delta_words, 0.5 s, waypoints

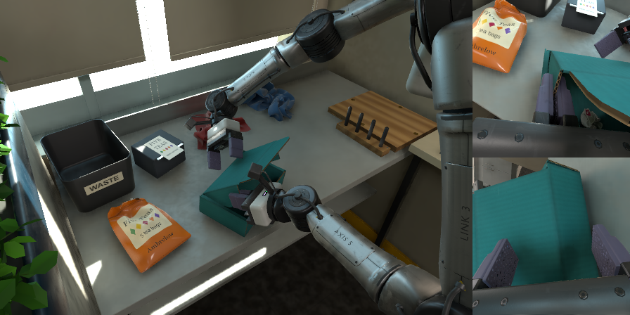R -27 581 697, 7 48 -87, -59 73 36, 94. L 6 568 536, -79 37 49, 53 2 85, 2. Camera 683, 0 64 77, 100 -1 0

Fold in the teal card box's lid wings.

R right 0 tipaway 0 L right 52 up 31 near 15 tipnear 26 cw 16 tipleft 9 open 31
